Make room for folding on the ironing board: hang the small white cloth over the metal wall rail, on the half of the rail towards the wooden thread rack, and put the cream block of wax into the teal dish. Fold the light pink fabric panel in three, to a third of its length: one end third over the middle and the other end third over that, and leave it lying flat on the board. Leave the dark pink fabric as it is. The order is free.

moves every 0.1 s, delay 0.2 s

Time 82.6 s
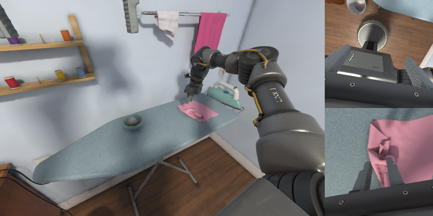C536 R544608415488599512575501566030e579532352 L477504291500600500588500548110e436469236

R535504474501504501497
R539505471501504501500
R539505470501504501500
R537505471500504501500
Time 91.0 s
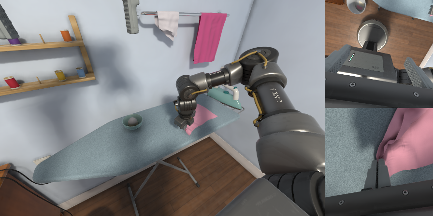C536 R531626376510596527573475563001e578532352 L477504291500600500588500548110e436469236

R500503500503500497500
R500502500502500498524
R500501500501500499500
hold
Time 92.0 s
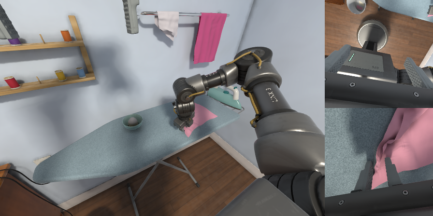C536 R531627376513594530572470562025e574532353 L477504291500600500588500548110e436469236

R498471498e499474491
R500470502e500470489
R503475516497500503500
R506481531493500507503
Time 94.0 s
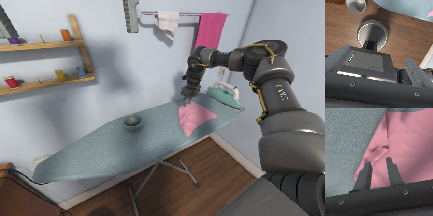C536 R538607407491599511581501559029e579528350 L477504291500600500588500548110e436470236

R498507499499519499497
R497508499499519500500e495502502
R497508500499519500500
R497507500499519500500
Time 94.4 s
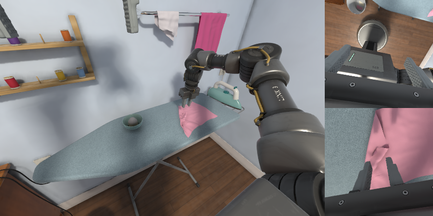C536 R537610407495599511592501539029e577530352 L477504291500600500588500548110e436470236

R498507500499519499500
R498507500499519499500
R497507499499519500500
R497508499499519500500
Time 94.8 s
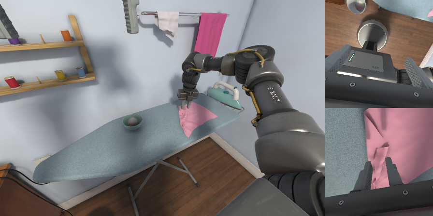C536 R536614407498599510600501509026e574532353 L477504291500600500588500548110e436469236

R498508499499519500500
R498506500499518500500
R499507499499517499497
R499511499500512499500
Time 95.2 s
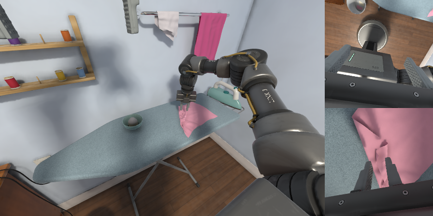C536 R535617407501600509599501484026e572534354 L477504291500600500588500548110e436469236

R498516499500507500500
R499517500
R500515500
R500513500
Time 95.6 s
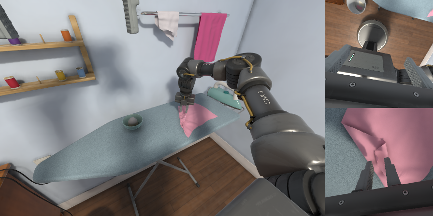C536 R534622406503600508594500466023e570539356 L477504291500600500588500548110e436469236

R499510500
R499506500
hold
R500500500
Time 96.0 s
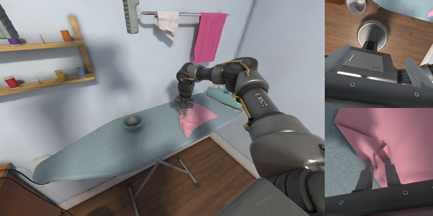C536 R534627406503600508594500466023e570541356 L477504291500600500588500548110e436469236

R500500499500500500492
hold
hold
hold
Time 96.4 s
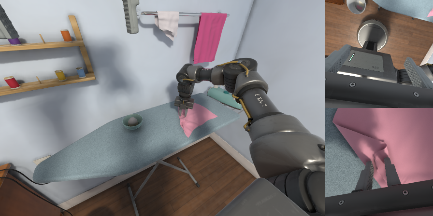C536 R534628406503600508594500466016e570542356 L477504291500600500588500548110e436470236

R500499500500500500495
hold
hold
R500500500
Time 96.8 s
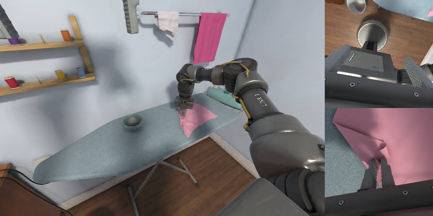C536 R534628406503600508594500466010e570541356 L477504291500600500588500548110e436469236

R500500500500500500497
R500500500500500500497
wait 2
R500500500500500500495
hold
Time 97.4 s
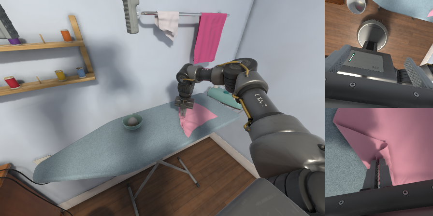C536 R534628406503600508594500466005e570541356 L477504291500600500588500548110e436469236

hold
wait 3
R498492499
R495484499
R490482500501497500500
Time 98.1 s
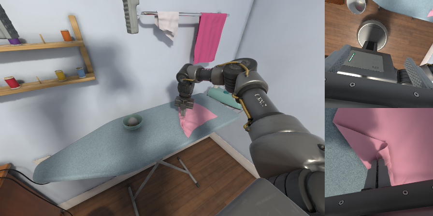C536 R534627406503600508594500466001e570541356 L477504291500600500588500548110e436469236

R485486499501494500500
R479490499501491499500
R475494499501489499500
R473497499501487500500
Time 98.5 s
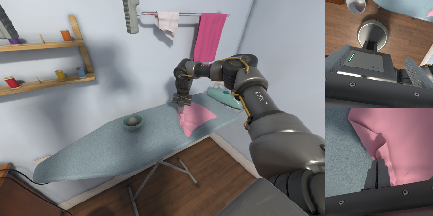C536 R528621406502600509596500473001e566537356 L477504291500600500588500548110e436470236

R474499499501487500500
R476502500501489500500e483497500
R477504500502490500500
R479506499501491500500
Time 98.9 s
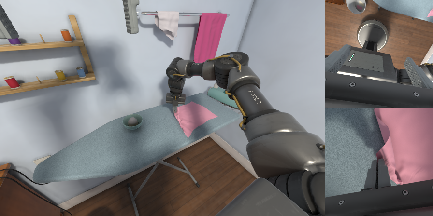C536 R517620406501599511600500491001e558536356 L477504291500600500588500548110e436469236

R480508499501492500500
R480509500501492500500
R480509499501492500500
R483508499501492500500
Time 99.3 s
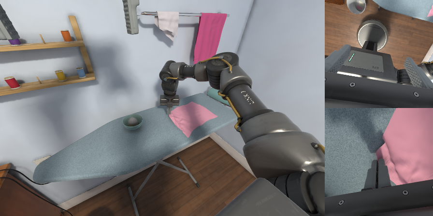C536 R510623406500599512600500501001e553537357 L477504291500600500588500548110e436469236

R486506500501494501500
R491504500501496501500
hold
hold
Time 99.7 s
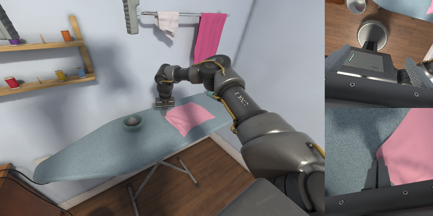C536 R503626406498599513599500511001e548539357 L477504291500600500588500548110e437469236

hold
R502502500
R503504500500500500529
hold
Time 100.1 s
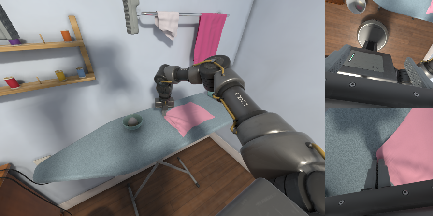C536 R503626406498599514599501512001e548540357 L477504291500600500588500548110e436469236

hold
R500500499
hold
R500500500
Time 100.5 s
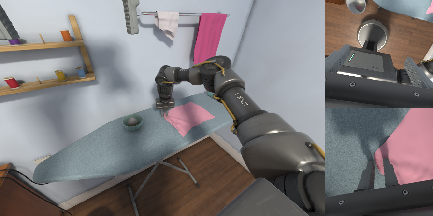C536 R504628406498599514599501512030e548540357 L477504291500600500588500548110e436469236

R500498500
R500490498
R501480495500499500500
R503476491500496500500
R505478488500493500500
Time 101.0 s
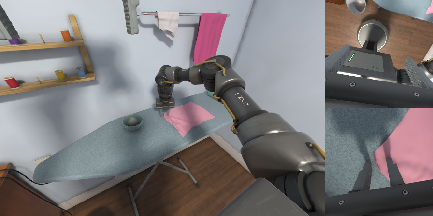C536 R504626405498599514599501512030e549539357 L477504291500600500588500548110e436469236

R507483484500488500500
R508487481500483499500
R510488479499481500500
R510488477499481500500
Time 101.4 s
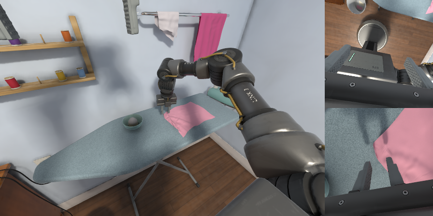C536 R505618401496599514598501522030e555533356 L477504291500600500588500548110e436469236

R510489478500482500500e522488494
R509490480500483500500e519489494
R507493484499487500500e515492495
R504495489499491500500
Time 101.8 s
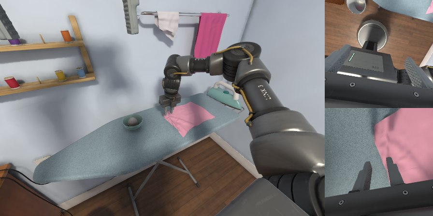C536 R510612391493599512587500550030e567527353 L477504291500600500588500548110e436470236

hold
hold
R500500500500500500500
hold
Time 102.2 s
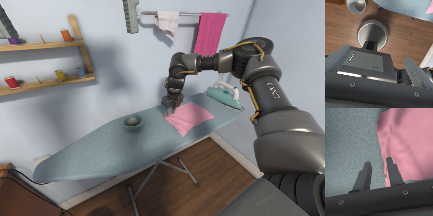C536 R511610387492599511581500559030e570526352 L477504291500600500588500548110e436470236

R500501500
R498508505
R497518511499501499500
R496526516498501498500
R496527518
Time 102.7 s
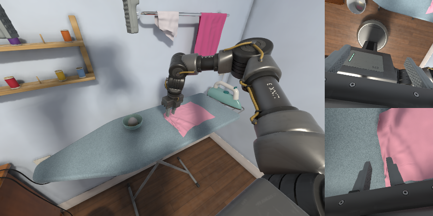C536 R511612389492599511581500559030e567528353 L477504291500600500588500548110e436470236

R496524515499501499500
R497519511
R499514505
R500512502
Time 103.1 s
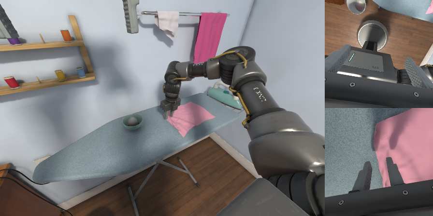C536 R510622394494599508581500558030e562533355 L477504291500600500588500548110e436469236

R500511500
R500510500
R500506499
hold
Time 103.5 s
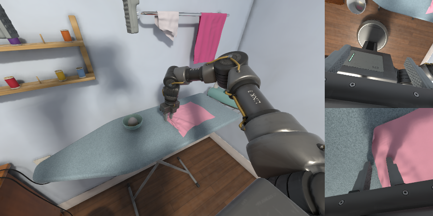C536 R509628396494599509582500558030e560537356 L477504291500600500588500548110e436470236

hold
R500503500499500500494
hold
hold
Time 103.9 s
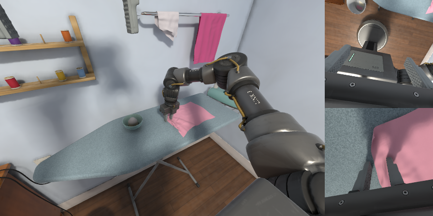C536 R509628396494599509582500558030e560537357 L477504291500600500588500548110e436470236

hold
R500503499499500501493
hold
R499504499500500501491
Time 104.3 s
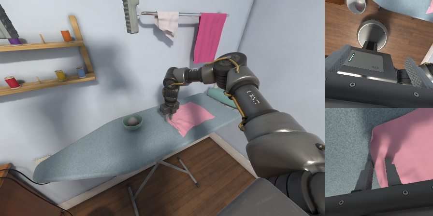C536 R509628396494599509582500558025e560537357 L477504291500600500588500548110e436470236

R499504499500500500491
R499504499499500500503
hold
R499504499499500501497
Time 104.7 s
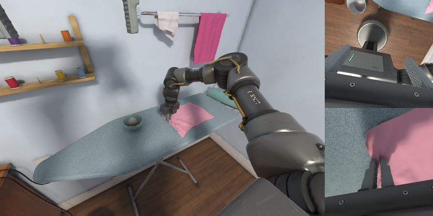C536 R509628396494599509582500558009e560537357 L477504291500600500588500548110e436470237

R500504500500500501494
R500504500500500500494
R499504499499500500503
R499504499499500500495
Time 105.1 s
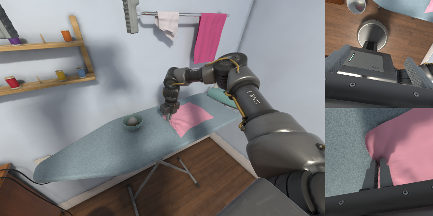C536 R509628396494599509582500558005e560537357 L477504291500600500588500548110e436470237

hold
hold
hold
hold
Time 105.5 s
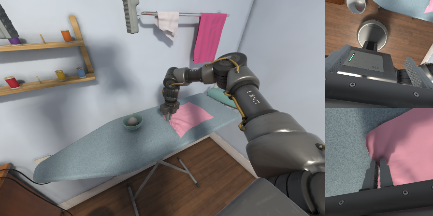C536 R509628396494599509582500558002e560537357 L477504291500600500588500548110e436470237

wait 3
R502494502
R505485504
R509478507500500501500
R512477508501499501500
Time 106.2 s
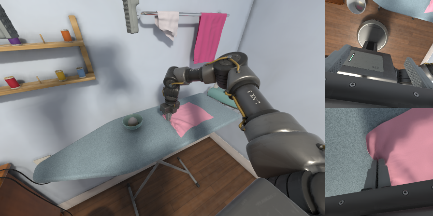C536 R510626397494599508582500558002e561536356 L477504291500600500588500548110e436469236

R515478511501498501500
R518482513501497501500
R519488515500498503500
R519492516499499505500
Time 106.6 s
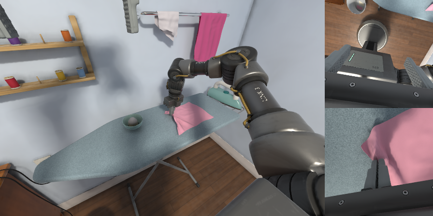C536 R516617401492599509580501560002e565532355 L477504291500600500588500548110e436470236

R520495516497500508500
R520497515496500509500
R520500514495500510500
R517502513495500510500
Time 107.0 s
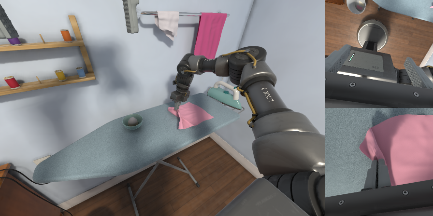C536 R525615408482598505579511560002e572533354 L477504291500600500588500548110e436470236

R515506512492500512500
R514509511490501514500
R514511511490501516500
R514510511491501515500
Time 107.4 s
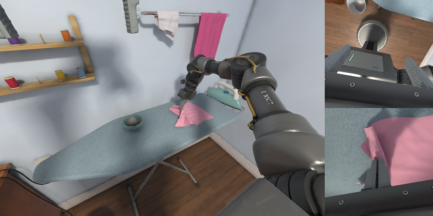C536 R531617413465594495576531557002e573539355 L477504291500600500588500548110e436470236

R511507509493500511500
R507504506496500507500e482519504
R502501502498500504500
hold
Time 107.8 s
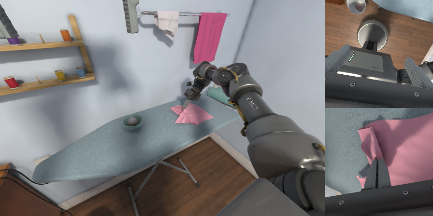C536 R536620416451586486569549553002e566548357 L477504291500600500588500548110e436469236

hold
hold
hold
hold
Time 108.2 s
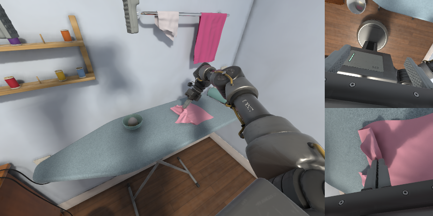C536 R536620417449585485569550553002e565549358 L477504291500600500588500548110e436469236

R499505499501500499500
R498509498502500497500
R498511498502500497500
R498509498502500497513
R498506498
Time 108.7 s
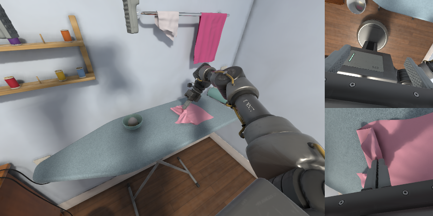C536 R536622416451586486570548553002e566550358 L477504291500600500588500548110e436470236

hold
hold
hold
hold
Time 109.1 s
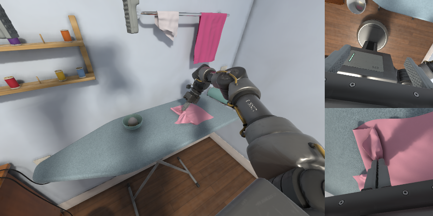C536 R535624416453588488571545554006e568550357 L477504291500600500588500548110e436470236

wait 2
R504491501
R507483502
R508477501
R506478498500500499503
